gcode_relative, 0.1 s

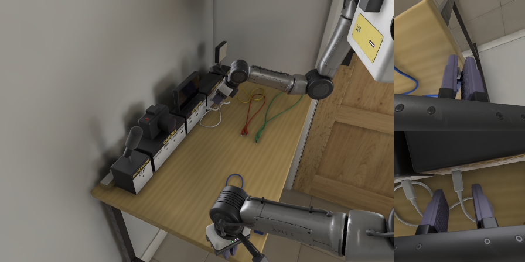R 515 -230 842, 48 -15 -86, -29 -96 0, 35. L 415 462 822, 0 -1 -100, 79 61 0, 9. Base. Camera 413 824 1493, 15 -77 -62, -98 -17 -2

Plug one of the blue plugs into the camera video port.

T1 G91 G1 X-2.4 Y4.4 Z6.4 A0.5 B-0.1 C0.5 S34.9
T2 G91 G1 X3.1 Y-9.1 Z5.7 A-1.8 B-0.4 C-3.6 S0.4
